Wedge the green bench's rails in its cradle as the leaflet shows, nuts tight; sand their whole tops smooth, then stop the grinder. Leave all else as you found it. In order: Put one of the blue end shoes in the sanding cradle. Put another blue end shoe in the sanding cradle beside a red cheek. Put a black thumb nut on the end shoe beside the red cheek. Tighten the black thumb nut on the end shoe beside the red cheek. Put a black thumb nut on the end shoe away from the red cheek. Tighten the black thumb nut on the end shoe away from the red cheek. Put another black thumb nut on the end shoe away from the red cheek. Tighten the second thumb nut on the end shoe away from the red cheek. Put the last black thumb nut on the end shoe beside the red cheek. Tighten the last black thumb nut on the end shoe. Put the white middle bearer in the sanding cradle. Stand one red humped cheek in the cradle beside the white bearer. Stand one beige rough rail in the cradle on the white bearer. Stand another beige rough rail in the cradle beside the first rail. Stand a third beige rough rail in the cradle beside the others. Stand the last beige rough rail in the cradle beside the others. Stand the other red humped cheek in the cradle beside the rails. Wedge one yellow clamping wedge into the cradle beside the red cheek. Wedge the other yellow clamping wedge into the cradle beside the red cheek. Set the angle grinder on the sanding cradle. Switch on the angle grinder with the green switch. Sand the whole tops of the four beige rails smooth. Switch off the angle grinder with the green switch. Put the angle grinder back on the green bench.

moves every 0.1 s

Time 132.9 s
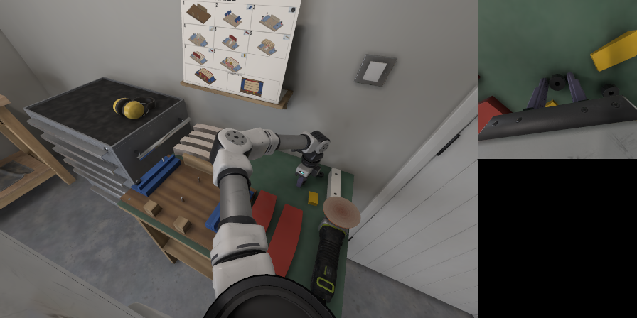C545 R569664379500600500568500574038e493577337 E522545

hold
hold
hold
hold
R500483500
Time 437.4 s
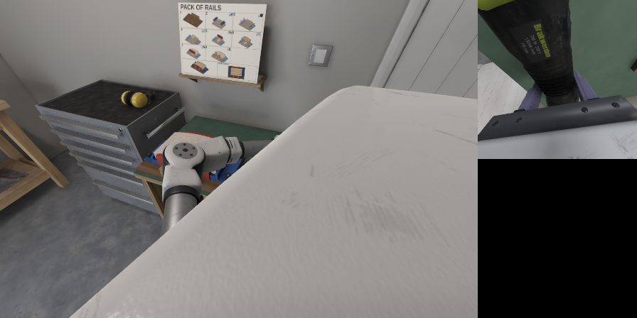C542 R550647397516591538407501537059e466574330 E448542

R450483516501501499500
R449483515
R449484515
R450484515
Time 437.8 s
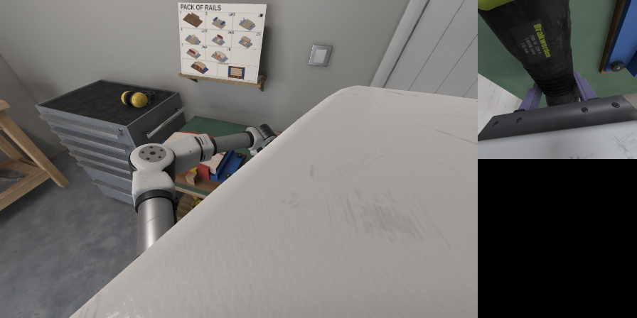C542 R531643404517591539407501538059e451572325 E448542

R450484515501500500500
R449484515
R449484514
R451485514
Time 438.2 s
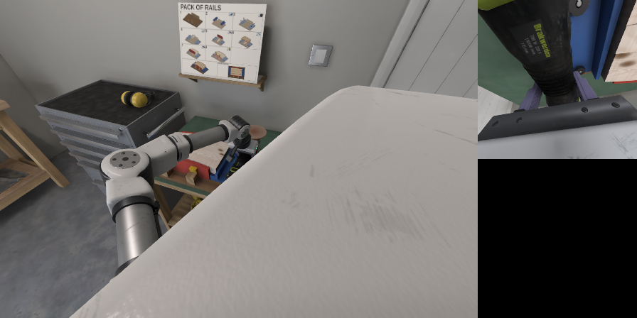C542 R506638412517591539408501538059e440572320 E448542

R455487513501500500500
R469498508
R485508503
R496506500
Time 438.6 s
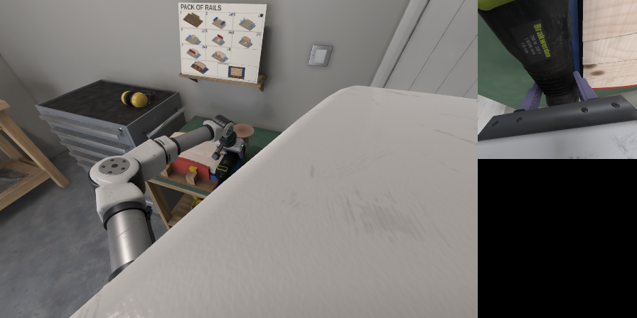C542 R495640415517590539407501538059e435574317 E448542

R499498499
R500493498500501500500
hold
hold
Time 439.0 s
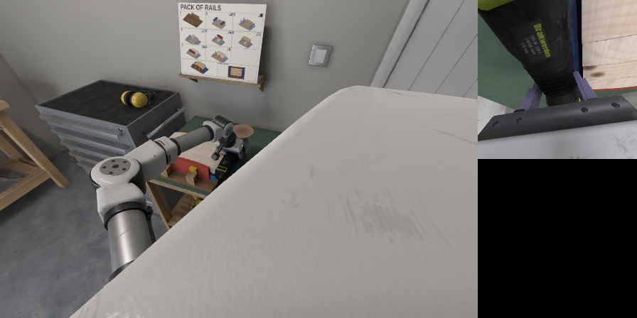C542 R494641416517591539408501538059e435575317 E448542

hold
hold
R500493498
R501493497
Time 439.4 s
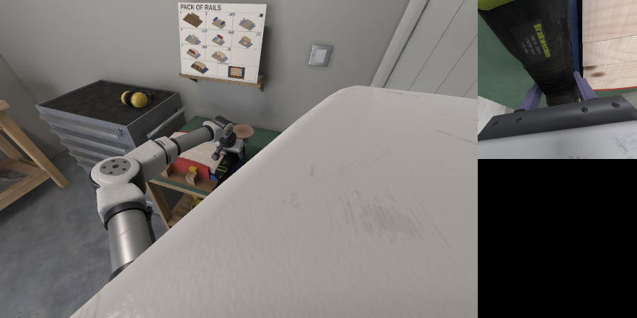C542 R495641415517591539408501538059e435575317 E448542

hold
hold
hold
hold
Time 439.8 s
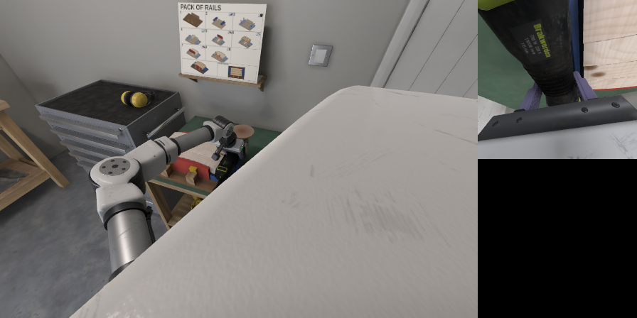C542 R495640415517591539408501538059e435574317 E448542

hold
hold
R499494498
R499497498
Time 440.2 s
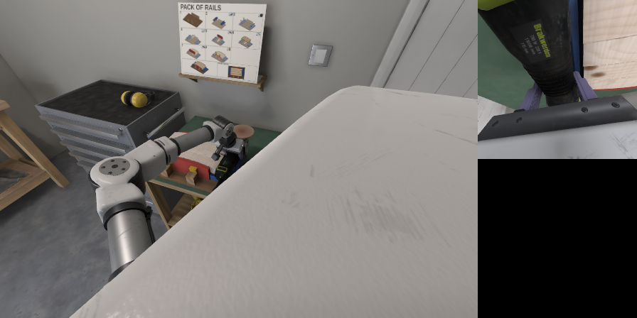C542 R495640415517591539408501538059e435574317 E448542

R499499498
R500500498
R500499498
R500499498
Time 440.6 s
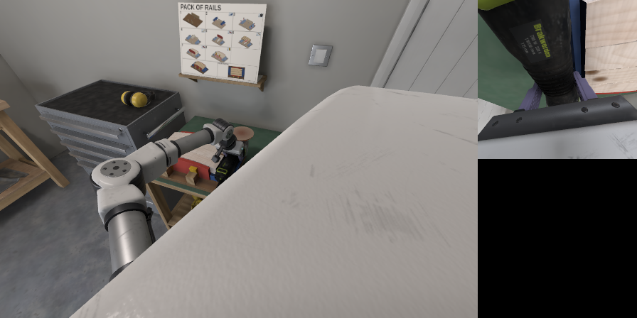C542 R495643415517591539408501538059e435576317 E448542

R500498499
R500498499
R500498499
R500498498
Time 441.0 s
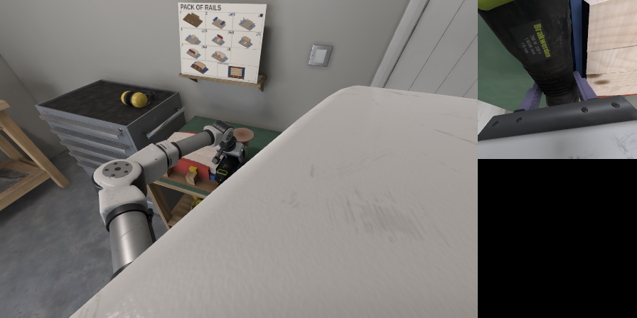C542 R495645415517591539408501538059e435577317 E448542

R499498498
R499499498
R499499498
hold
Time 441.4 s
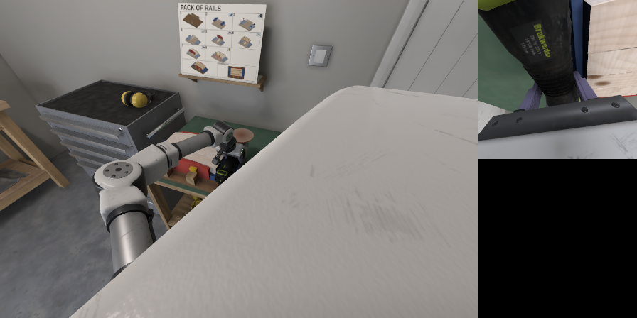C542 R494646415517590539408501538059e435577318 E448542

R499495498
hold
hold
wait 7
R500499499500500500511
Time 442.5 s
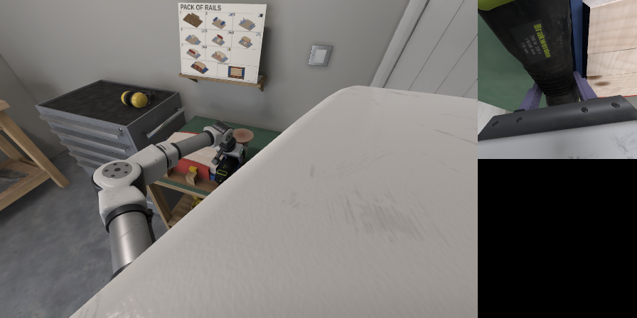C542 R494646415517591539408501538059e435577317 E448542

hold
hold
hold
hold
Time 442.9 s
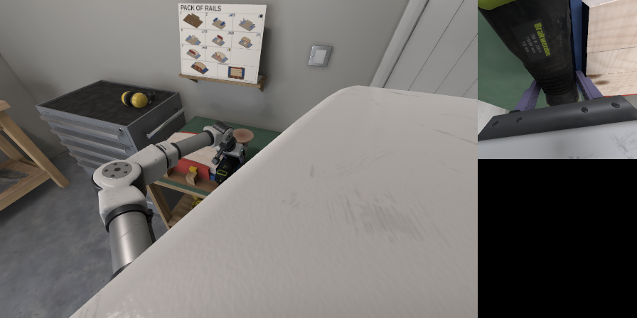C542 R494645415517590539408501538070e435577318 E448542

hold
R499497498
R497484493
R494470487500501500500
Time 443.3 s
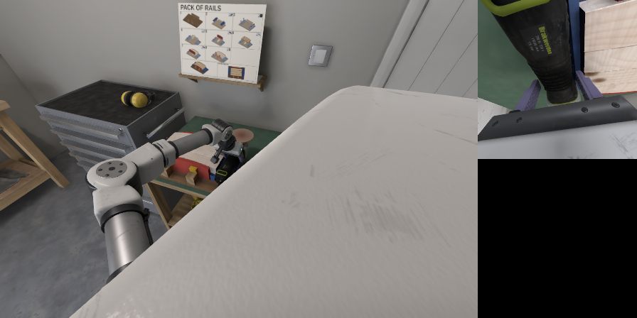C542 R493641413517590539408501538070e433575317 E448542

R492463482501504500500
R490467476502507499500
R485480467502508498500
R481491459502508498467
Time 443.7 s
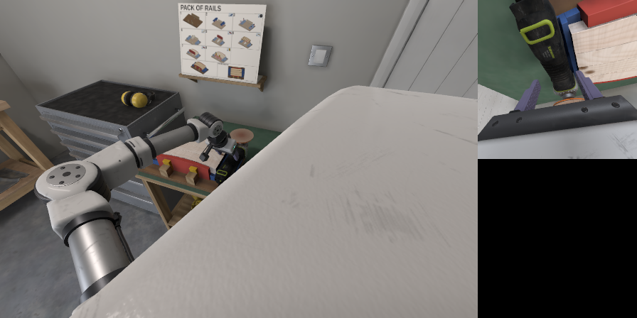C542 R488629401522589540412501547070e422568307 E448542

R480497456502508498500
R479500455503508498500
R479502455503509497500
R480505456502509497500
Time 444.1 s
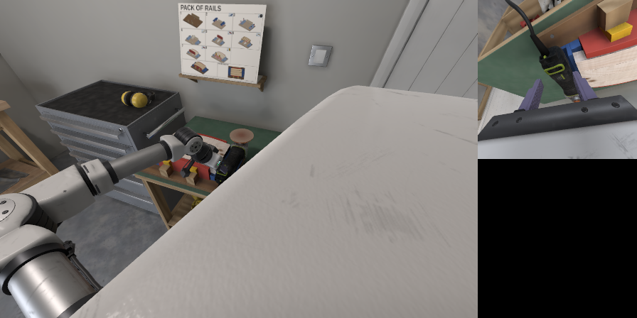C542 R479629384529587541418501557059e407569289 E448542

R482512460502508498500
R486521470503507498500
R495527489502506498500
R502527504501504499500
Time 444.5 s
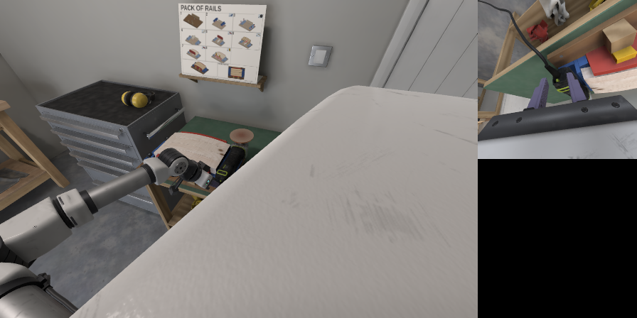C542 R474638372536584541425501566037e400576275 E448542

R503516507
hold
hold
hold
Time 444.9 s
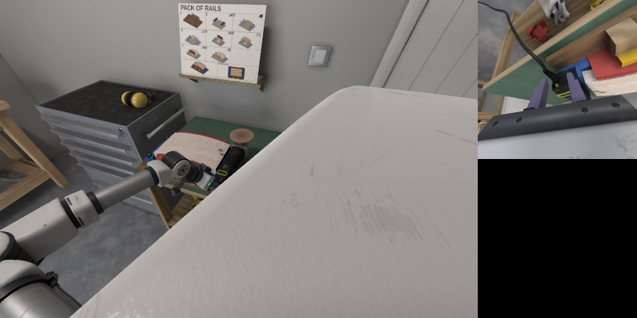C542 R474641374536584541425501566037e400579277 E448542

hold
R500500500
R500501501
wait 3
R500500501
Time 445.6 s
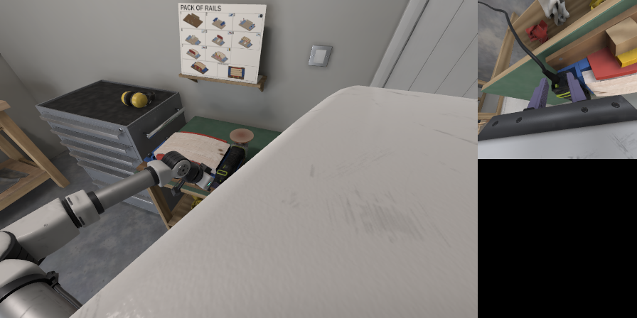C542 R474641374536584541425501566037e400579277 E448542

R501501502
R502502504
R502503504501500500500
R502503504
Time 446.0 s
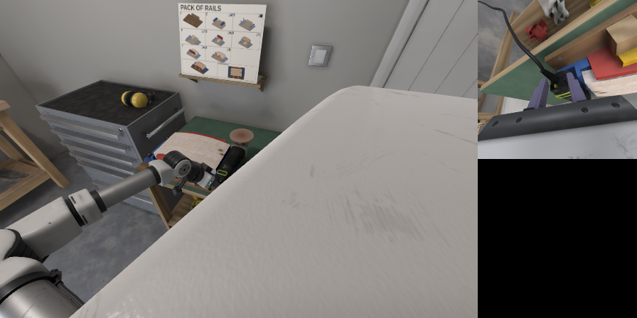C542 R475642375536584541425500566037e401579278 E448542

R502502504
R502502504
R501501503
R501500503
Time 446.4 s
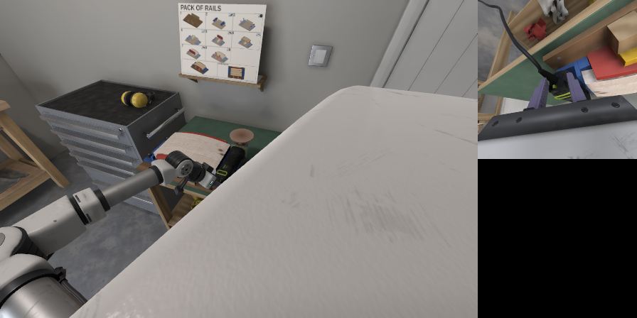C542 R476643377536583541425500566037e402580280 E448542

R501500503
R501500502
R501500502
R501500502
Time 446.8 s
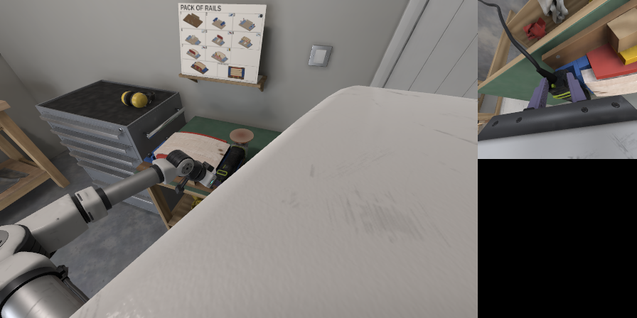C542 R476643378536583541425500566037e402580281 E448542

R501500503
R501500503
R501500502
R500500500
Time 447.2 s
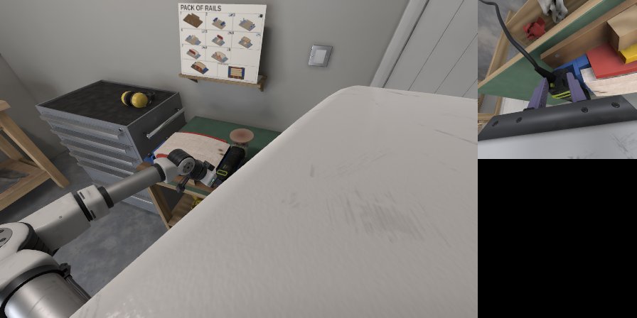C542 R477643379536583541425500566037e403580282 E448542

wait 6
R501500501
R501500502500500500476
hold
hold
hold
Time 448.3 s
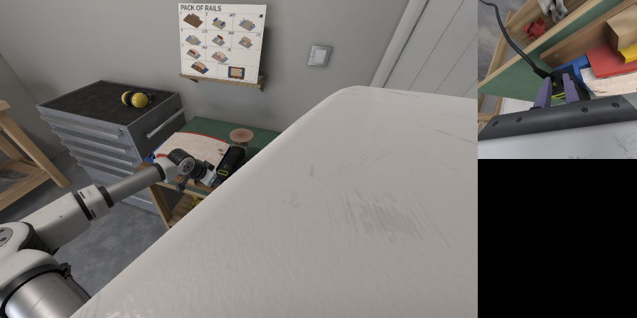C542 R477643379536584541425500566016e403580282 E448542

hold
hold
R501500501500500500496
hold
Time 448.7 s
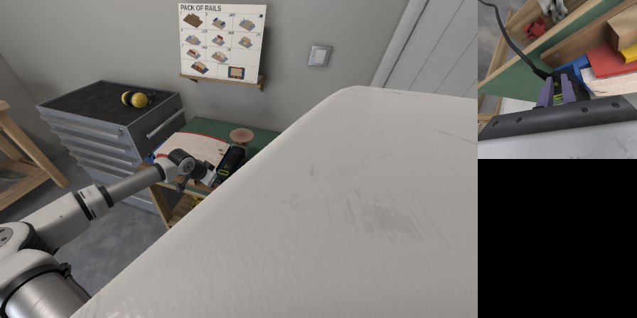C542 R477643379536584541425500566016e403580282 E448542

hold
hold
hold
hold
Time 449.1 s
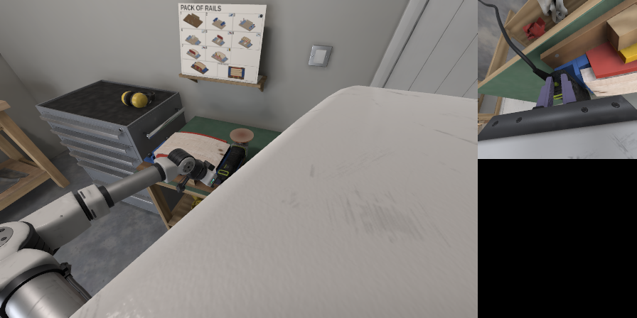C542 R477643379536584541425500566016e403580282 E448542

hold
hold
hold
hold
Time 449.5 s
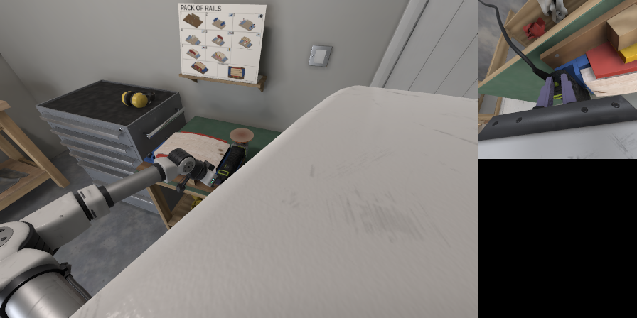C542 R477643379536584541425500566016e403580282 E448542

hold
hold
hold
hold
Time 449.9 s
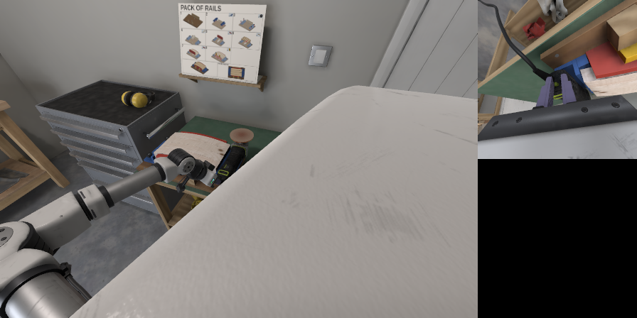C542 R477643379536584541425500566016e403580282 E448542

hold
hold
hold
hold
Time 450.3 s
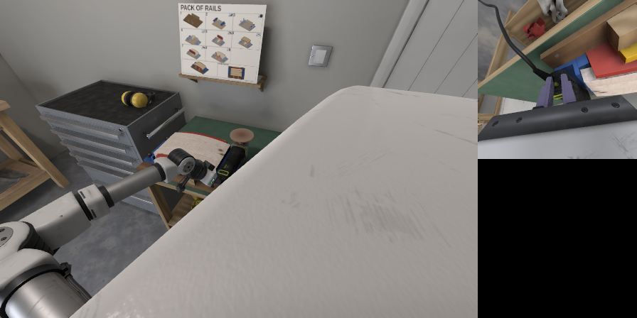C542 R477643379536584541425500566016e403580282 E448542

hold
hold
hold
R501500501501500500510
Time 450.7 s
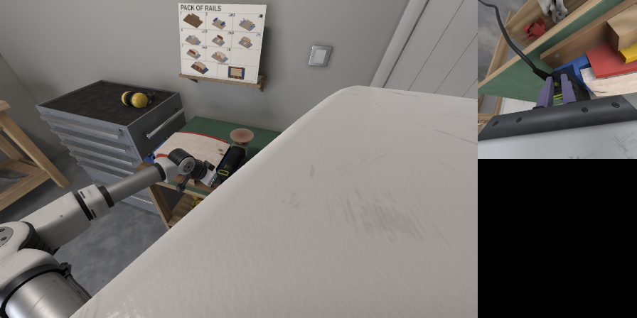C542 R477643379536584541425500566016e403580282 E448542

hold
hold
hold
hold
